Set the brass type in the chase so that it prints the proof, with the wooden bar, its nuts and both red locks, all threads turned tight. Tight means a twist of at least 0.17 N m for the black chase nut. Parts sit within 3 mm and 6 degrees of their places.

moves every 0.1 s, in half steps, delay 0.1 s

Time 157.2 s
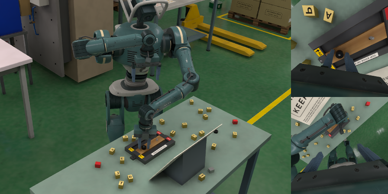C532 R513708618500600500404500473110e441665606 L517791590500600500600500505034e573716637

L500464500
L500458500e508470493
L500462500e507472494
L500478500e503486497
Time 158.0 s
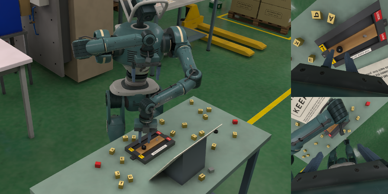C532 R513708618500600500404500473110e441665606 L517781590500600500600500506034e575711636

B500497503
B500491509
B500484516
B501478522
B501473526
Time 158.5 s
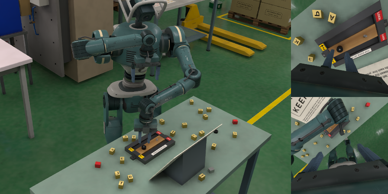C532 R512708617499600500405499470110e440665603 L517781590500600500600500508034e573711637

B501470530
B501468532
B501466533
B501466533
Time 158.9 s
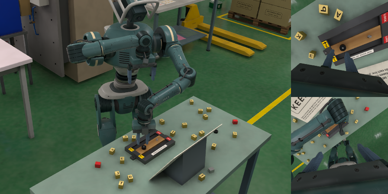C532 R508708614500600500408499462110e437665594 L515781587500600500599500517034e567711639

B501468533
B501471530
B501475525
B501480520
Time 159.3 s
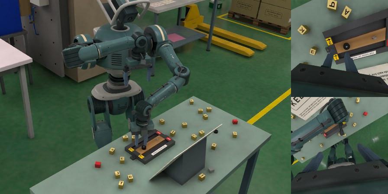C532 R503708610500600500412500453110e435665583 L513781584500600500596500527034e560711641

B501486515
B500492508
hold
hold
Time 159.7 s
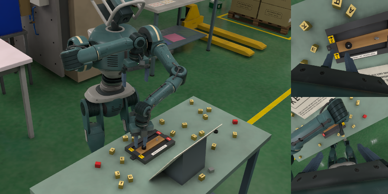C532 R501708608500600500414500448110e435665578 L512781583500600500595500531034e556711642

hold
hold
hold
hold
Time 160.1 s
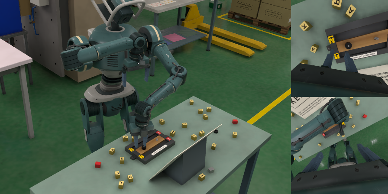C532 R502708608500600500414500449110e435665578 L512781583500600500595500531034e556711642

hold
L517500509500488500503
L539502520500474500500
L569502536500452500500
L595502551500434500500
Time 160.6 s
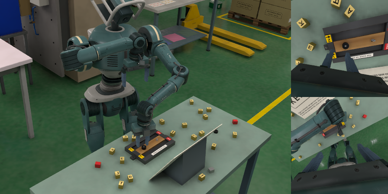C532 R501708608500600500414500449110e435665578 L516781585500600500592500540037e560711644

L610504559502424499500
L615504562502420499500e584492579
L617504563500418500500
L617504561500418500500
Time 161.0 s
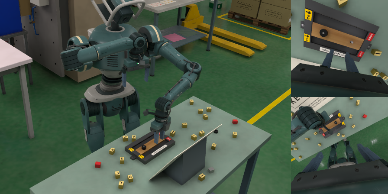C532 R502708608500600500414500449110e435665578 L539782597500600500556500583037e579710659

L617506563502418501500
L619504562502418501500
L618504560502418499500e539492587
L617504563502418499500e531490583
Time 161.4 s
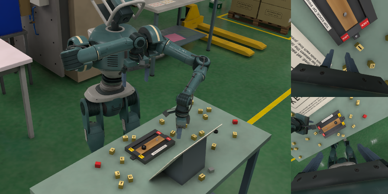C532 R502708608500600500414500449110e435665578 L565783611500600500497500600037e592710679

L617504563500418500500e526486578
L617504561500418500500
L619504562502418499500
L617504561502418499500
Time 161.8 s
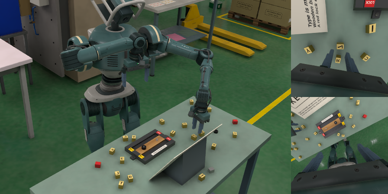C532 R501708608500600500414500449110e435665578 L591784625500600500438500579037e598707697

L604504554500428500500
L589504546500438500500
L557510531502460499500
L530516516500480500500
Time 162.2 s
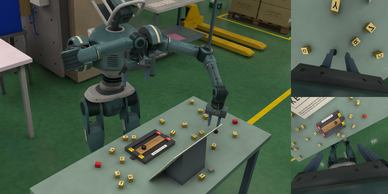C532 R502708608500600500414500449110e435665578 L615785637499600500406500533037e599707708

L512512505499492498500
L505506503499496498500
hold
hold
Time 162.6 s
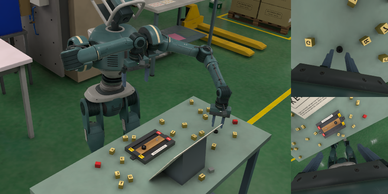C532 R501708608500600500414500449110e435665578 L619787640500600500403500523037e599708708

hold
L500512500
L500524500
L500532500
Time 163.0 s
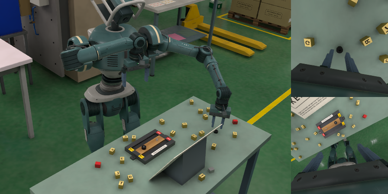C532 R501708608500600499414500449110e435665578 L619789640500600500403500523037e599708708

L500534500
L500530500e498506488
L500522500500500500477
L499510498
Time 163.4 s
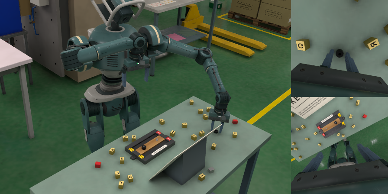C532 R502708608500600499414500449110e435665578 L619796640500600500403500523037e598711706

hold
hold
hold
hold
L500496500
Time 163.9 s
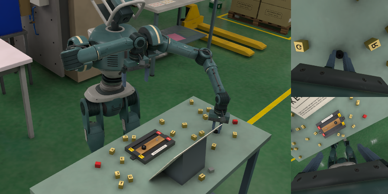C532 R502708608500600500414500449110e435665578 L619797640500600500403500523022e598711705

L500480500
L498460501500498500500
L486446496500490500500
L467444489500476500500
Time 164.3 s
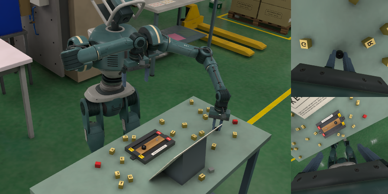C532 R502708608500600500414500449110e435665578 L618791640500600500402500522022e599709707

L434462476502452501500
L404486464502428501500
L389498458501416502500e497508470
L385500457501412502500e495512462
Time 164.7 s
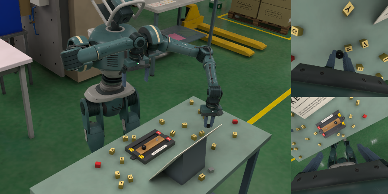C532 R502708608500600500414500449110e435665578 L602784633500600500402500480022e599707706

L382500456501410502500e491516450
L380500457501408502500
L380500457500406500500
L378500455502406499500
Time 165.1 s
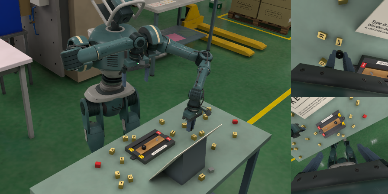C532 R502708608500600499414499449110e435664578 L576784624500600500437500422022e597711696

L376502456501406502500
L375500454501404502500e457532421
L385500457501410502500e454528422
L399500462500420500500
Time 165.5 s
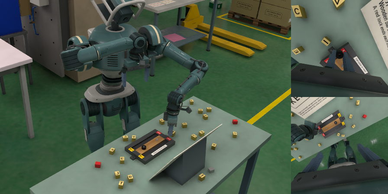C532 R502708608500600499414499449110e435664578 L548784613500600500503500400022e589718679

L427504474500442500500
L458510485500466500500
L481510493500484500500
L493506498498494501500
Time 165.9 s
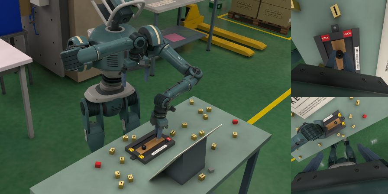C532 R501708608500600499414500449110e435665578 L534785608500600500539500408022e581724668

hold
L500502500500498500500
hold
hold
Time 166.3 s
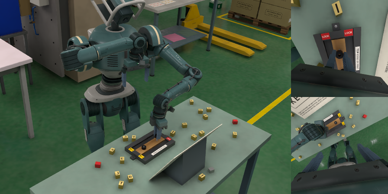C532 R502708608500600499414500449110e435665578 L534786608500600500541500409022e580725668

hold
L500502500
L502504499
L502506499
L500506500
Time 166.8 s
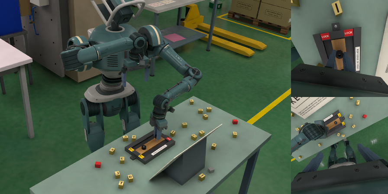C532 R501708608500600500414500449110e435665578 L534787608500600500541500409022e580725668

L500506500
L500506500
L500506500
L500506500
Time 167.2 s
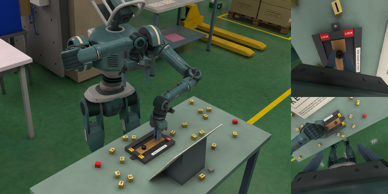C532 R501708608500600500414500449110e435665578 L534788608500600500541500409022e580725668

L500506500
L500506500
L500506500
L500506500
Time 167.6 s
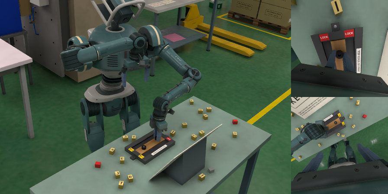C532 R501708608500600500414500449110e435665578 L534790608500600500541500409022e579726668

L500508500
L499508498
L500500500
hold
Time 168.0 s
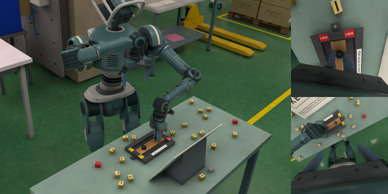C532 R501707609500600499414500449110e435665578 L534790608500600500541500409022e579726668

hold
hold
hold
hold
L499500498500508500500
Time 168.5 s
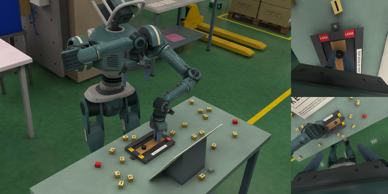C532 R501708608500600500414500449110e435665578 L534790608500600500541500409022e579726668

L499500498500548500500
L498500499501590502500
L498500499501610502500e505476490
L498500499498614501500
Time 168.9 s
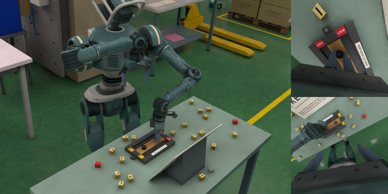C532 R502708608500600499414499449110e435665578 L534790608500600500496500400022e579725668

L498500501498614501500
L498500501500612500500e503480491
L498500501498612501500
L498500501498614501500e503478491
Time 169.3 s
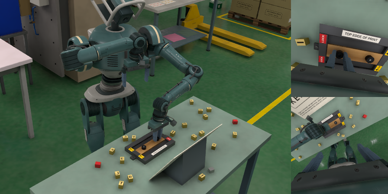C532 R502708608500600500414499449110e435665578 L534790608500600500422500438022e581720666

L498500501498614501500
L498500501498614501500
L498500501498614501500
L498500501500614500500e502480493
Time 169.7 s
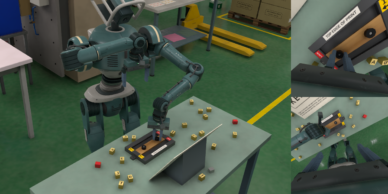C532 R502708608500600500414500449110e435665578 L534790608500600500402500520022e581716664

L498500501500614500500
L498500501499612502500
L498500501499612502500e500482494
L498500501498612501500
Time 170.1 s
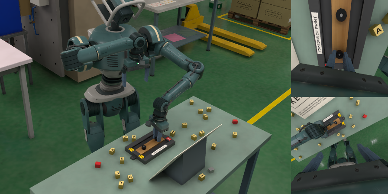C532 R502708608500600499414500449110e435665578 L534790608500600500451500587022e581712663

L498500501498614501500
L498500501498614501500
L498500501498614501500e500482494
L498500499498614501500
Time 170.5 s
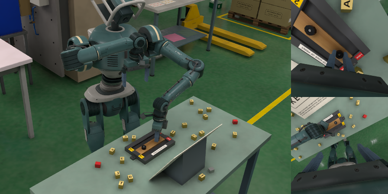C532 R502708608500600500414499449110e435664578 L534790608500600500535500594022e581709661

L498500499498612501500
L498500499498612501500
L498502499499614502500e498486494
L498502499497614503500
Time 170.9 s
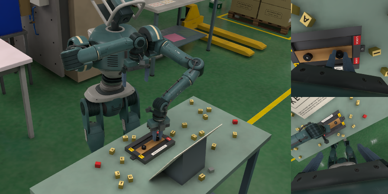C532 R502708608500600500414500449110e435665578 L534790608501600501589499545022e581706659

L498502499497614503500
L498502499499606502510
L498502499499566502500e499494498
hold
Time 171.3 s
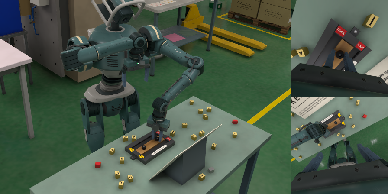C532 R502708608500600500414500449110e435665578 L534791608500600501591500458032e580704658

L500498500
L500500500500492500500
L500500500500452500500
L500498500500410500500
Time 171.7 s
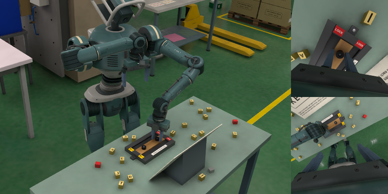C532 R502708608500600499414500449110e435665578 L534791608500600500592500460032e580703658

L502498499502392499500e501506502
L502498499502388499500
L500498500500388500500
L500498500500388500500
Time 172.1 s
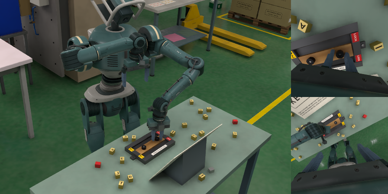C532 R501708608500600500414500449110e435665578 L534790608500600500592500540032e581705659

L501500502502388499500e501508504
L500500500502388499500
L500500500502388499500
L500500500502386499500
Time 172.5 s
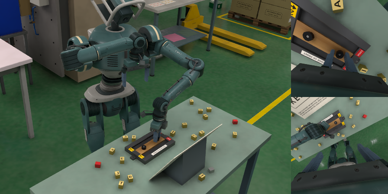C532 R501708608500600500414500449110e435665578 L534790608500600500530500595032e581708660

L500500500500388500500e502512506
L500502500500388500500
L500500500500388500500
L500500500502386499500e499512504
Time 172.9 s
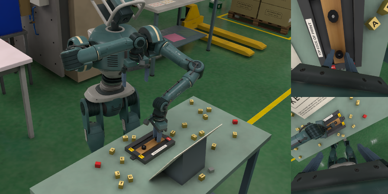C532 R501708608500600500414500449110e435665578 L534790608500600500448500585032e581711662

L500500500502388499500
L499500498500388500500
L502500499500386500500
L502500499501388502500e500514506
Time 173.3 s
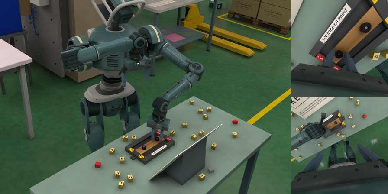C532 R501708608500600500414500449110e435665578 L534790608500600500401500516032e581715663

L500500500501388502500
L500500500502388499500
L498500501502388499500
L500500500500394500482e498516507
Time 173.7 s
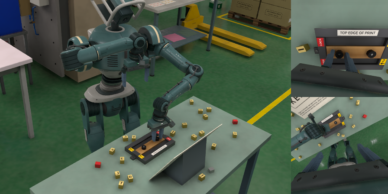C532 R501708608500600500414500449110e435665578 L534790608500600500423500436032e581719665

L500500500500434500500
L500500500
hold
hold
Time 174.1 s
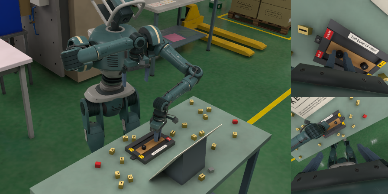C532 R502708608500600499414500449110e435665578 L534790608500600500454500411024e581721666

hold
L498500499500548500500
L498500499498596501500
L498500499498612501500e503476491
L498500501500614500500
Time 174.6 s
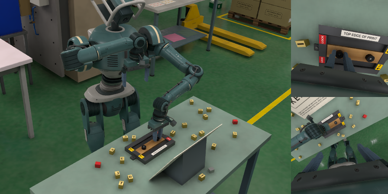C532 R502708608500600499414499449110e435665578 L534790608500600500419500441024e581720665

L498500501498614501500
L498500501498614501500
L498500501500612500500e502480493
L498500501500612500500
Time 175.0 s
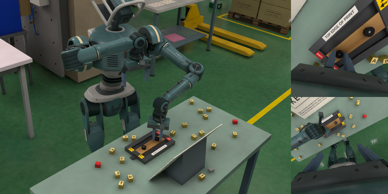C532 R502708608500600499414499449110e435665578 L534790608500600500403500523024e581715664

L498500501500614500500
L498500501500614500500e500482492
L498500501498614501500
L498500501498612501500
